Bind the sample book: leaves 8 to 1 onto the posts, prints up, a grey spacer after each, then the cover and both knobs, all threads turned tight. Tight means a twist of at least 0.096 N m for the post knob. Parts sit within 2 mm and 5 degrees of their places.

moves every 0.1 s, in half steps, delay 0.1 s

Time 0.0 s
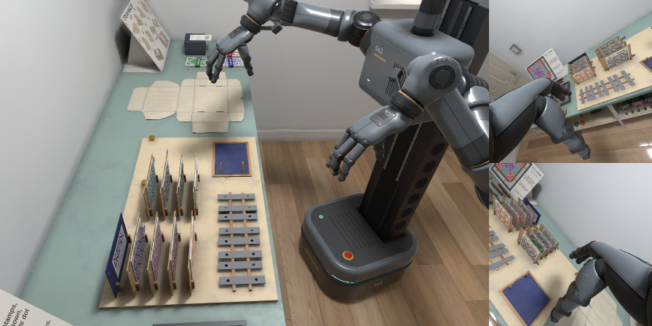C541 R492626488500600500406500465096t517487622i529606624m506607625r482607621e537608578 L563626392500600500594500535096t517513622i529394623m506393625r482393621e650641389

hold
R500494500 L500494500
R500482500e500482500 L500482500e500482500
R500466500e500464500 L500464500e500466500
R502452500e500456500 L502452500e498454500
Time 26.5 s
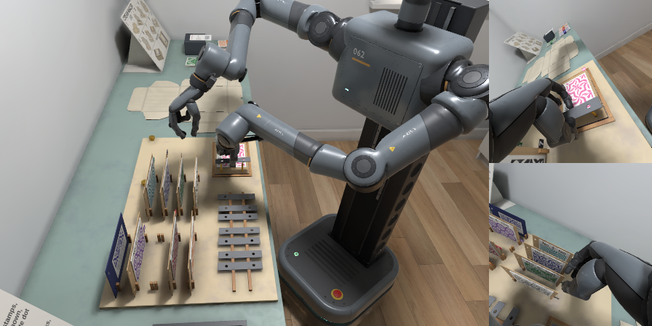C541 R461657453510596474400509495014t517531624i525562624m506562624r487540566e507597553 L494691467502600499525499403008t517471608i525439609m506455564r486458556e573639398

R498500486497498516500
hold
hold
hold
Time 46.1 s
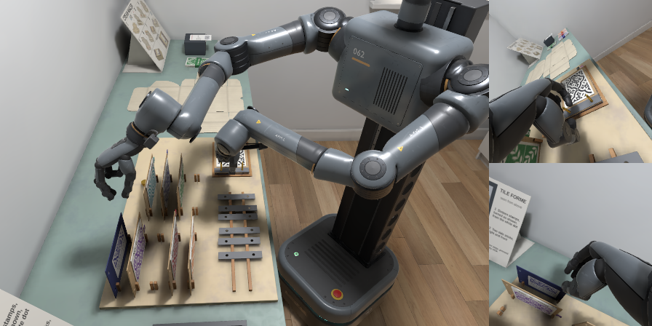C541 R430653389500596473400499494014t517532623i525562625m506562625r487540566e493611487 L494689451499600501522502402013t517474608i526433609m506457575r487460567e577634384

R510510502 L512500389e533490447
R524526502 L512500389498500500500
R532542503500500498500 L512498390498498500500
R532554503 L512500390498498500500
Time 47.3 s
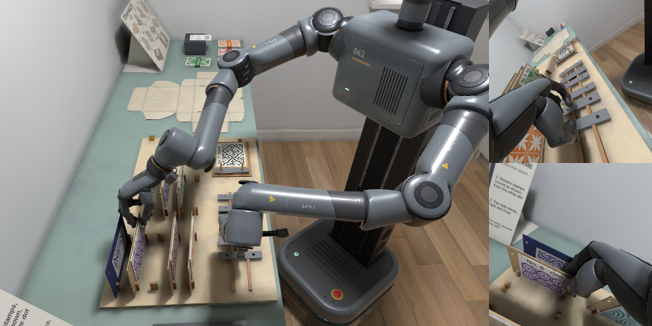C541 R438678389501596473400500494002t517536624i524555626m506555625r487540566e496622489 L501697384500600499525499403013t517474608i526433609m506457575r487460567e590631368

Rt501510496i500494497m500496497r500500499 L500510498
Rt502521492i499489495m500492495r500500497 L500504500
Rt503527488i499486494m500489493
Rm500489494r500500497
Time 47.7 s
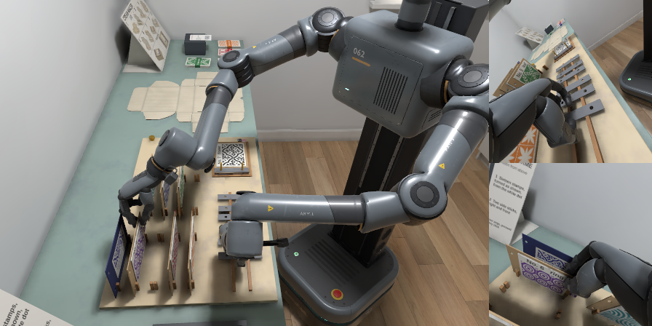C541 R438678390501596473400500494000t517538623i524553625m506554624r487540564e496622489 L501699383500600499525499403013t517474608i526433609m506457575r487460567e589631368

R500486498t504525489i499485494r500500497
R500466500r500500497
R502440500i499485493r500500497
R502414500
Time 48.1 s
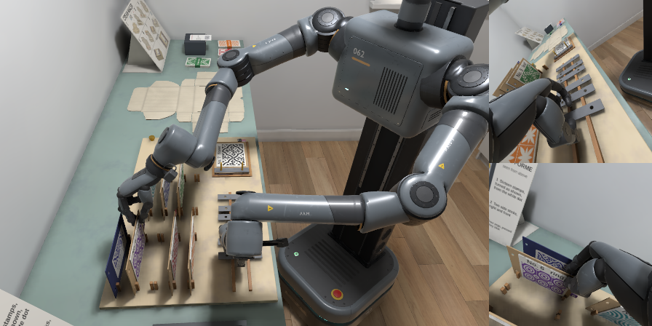C541 R438673390501596473400499494000t516538623i524553625m506554624r487540561e495620490 L501699383500600499525499403013t517474608i526433609m506457575r487460567e589631368

R500398500r500501497e485454506
R500398500
R502422502
R502456500r500501499
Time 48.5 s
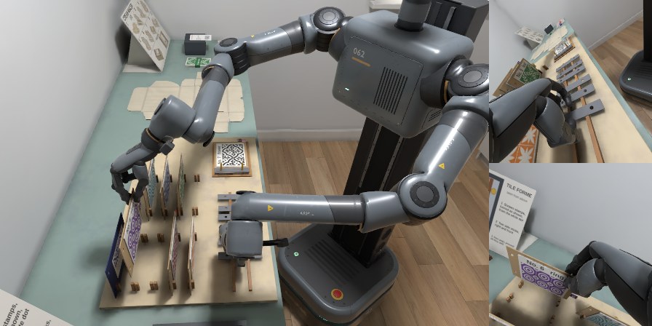C541 R438651390501596473400499494000t516538623i524553625m506554624r487541558e493611491 L501699383499600499525499403013t517474608i526433609m506457575r487460567e589631368

R500482500
hold
hold
hold
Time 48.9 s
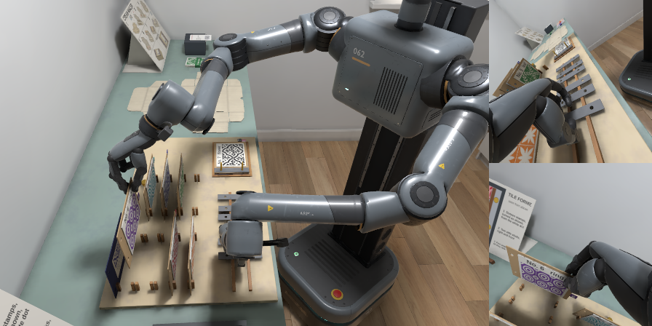C541 R438649390501596473400500494000t516538623i524553625m506554624r487542557e492610491 L501699383499600499525499403013t517474608i526433609m506457575r487460567e589631368

R499494506501500496500
R497488518502500490500
R494484548504502478500
R491486578505502468500
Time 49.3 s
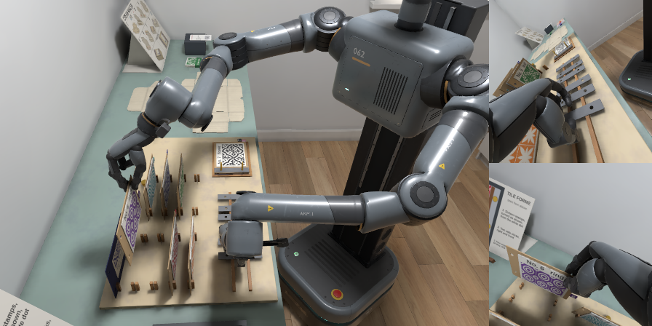C541 R438647392507596474400505495000t516538623i524553625m506554624r487542557e492609493 L501699383499600499525499403013t517474608i526433609m506457575r487460567e589631368

R488492597506502464500
R489498606506504463500e493484558
R490500608507504461500e496482558
R499500607507502461500
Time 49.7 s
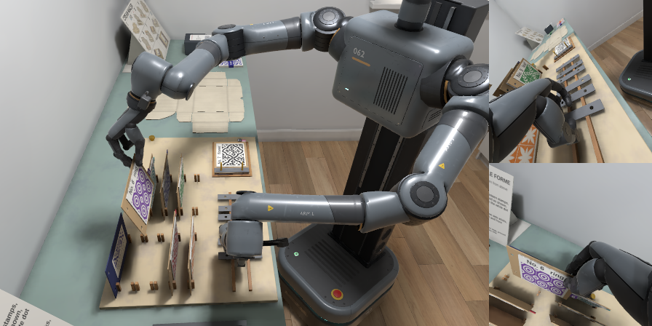C541 R436646417534591477406535499000t516538623i524553625m506554624r487542557e490606506 L501699383499600499525499403013t517474608i526433609m506457575r487460567e589631368

R517502606506502463500
R536502603506502464500
R546502603506502464500
R550502602506502464500
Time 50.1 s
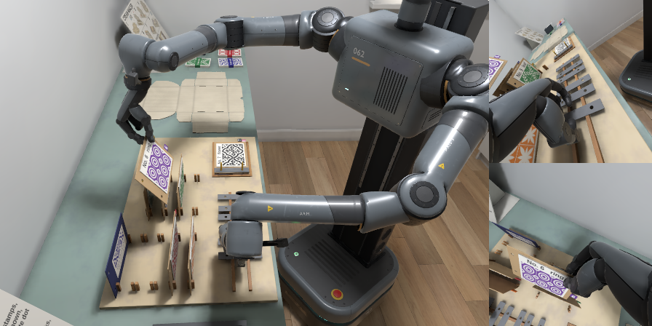C541 R442646437554581479417556502000t516538623i524553625m506554624r487542557e492605521 L501699383500600499525499403013t517474608i526433609m506457575r487460567e589631368

R550504600506502464500
R550504600506502464500e521482566
R550504600506502464500e524474565
R552508600506502464500 Le501498496
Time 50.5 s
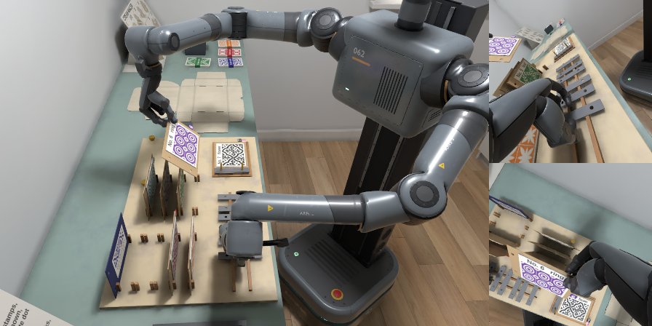C541 R454646458573566480434575506000t516538623i524553625m506554624r487542557e497601537 L501699383499600499525499403013t517474608i526433609m506457575r487460567e589631368

R551522598506502464500
R547536595506502466500
R546554589505502468500
R543566582505502470500
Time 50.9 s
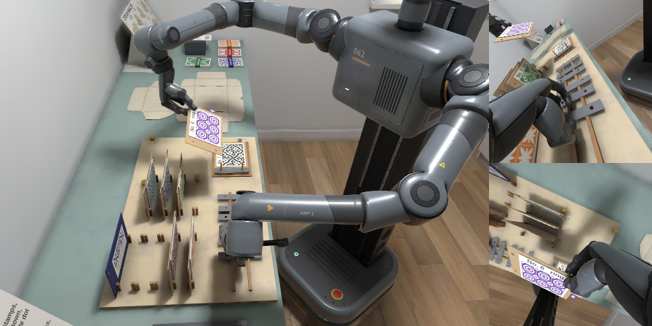C541 R467653481588544481457590510000t517538623i524553625m506554624r487542557e503597548 L501699383500600499525499403013t517474608i526433609m506457575r487460567e589631368

R542574578507502471500 L500500500
R543580572507502471500
R544588554505502468500
R543592533506502466500
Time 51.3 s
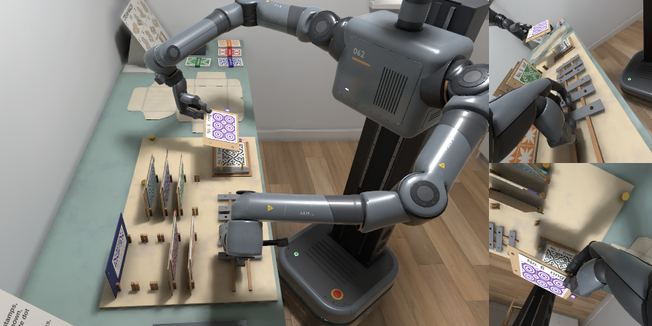C541 R475667495594527480476596514000t517538623i524553625m506554624r487542557e506602551 L501699383499600499525499403013t517474608i526433609m506457575r487460567e589631368

R528574515505502472500
R510548504503502482500t505525489i499484493r500501499
R502522500501500492500
R502506500
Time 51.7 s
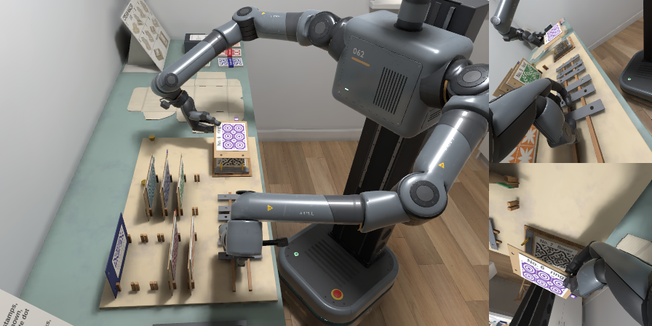C541 R480680498597509479494598517000t517539623i524554625m506554624r486543556e504611548 L501699383500600499525499403013t517474608i526433609m506457575r487460567e589631368

hold
hold
hold
hold
